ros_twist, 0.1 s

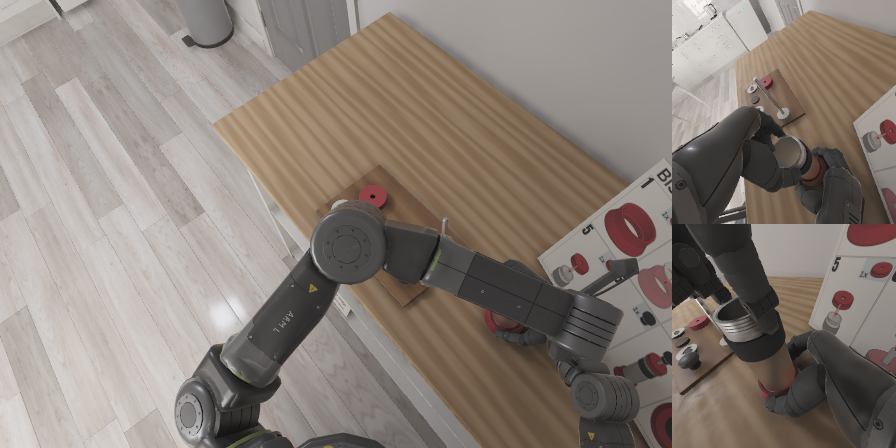R 554 126 882, -39 66 -64, 86 51 1, 57, tips 16 10 124, 24 80 126, 7 84 125, -10 43 56, -22 41 51. L 549 130 1001, 17 1 -99, 8 -100 0, 29, tips 15 -15 124, 15 -75 125, 6 -43 73, -10 -40 65, -21 -39 59. Base. Camera 224 -10 1804, 16 47 -87, 84 -52 -13

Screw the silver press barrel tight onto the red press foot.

right_twist: {linear: {x: 0.000, y: 0.000, z: 0.000}, angular: {x: 0.00, y: 0.00, z: 0.00}}
right_gripper: {position: 0.042}
right_thumb: {thumb_x: 0.000, thumb_y: 0.000, thumb_z: 0.000}
right_index: {index_x: 0.000, index_y: 0.000, index_z: 0.000}
right_middle: {middle_x: 0.000, middle_y: 0.000, middle_z: 0.000}
right_ring: {ring_x: 0.000, ring_y: 0.000, ring_z: 0.000}
right_little: {little_x: 0.000, little_y: 0.000, little_z: 0.000}
left_twist: {linear: {x: -0.005, y: 0.003, z: -0.002}, angular: {x: 0.00, y: 0.01, z: -0.76}}
left_gripper: {position: 0.013}
left_thumb: {thumb_x: 0.000, thumb_y: 0.000, thumb_z: 0.000}
left_index: {index_x: 0.000, index_y: 0.000, index_z: 0.000}
left_middle: {middle_x: 0.000, middle_y: -0.001, middle_z: -0.011}
left_ring: {ring_x: 0.000, ring_y: 0.000, ring_z: -0.011}
left_little: {little_x: 0.000, little_y: 0.000, little_z: 0.000}
cmd_vel: {linear: {x: 0.000, y: 0.000}, angular: {z: 0.00}}
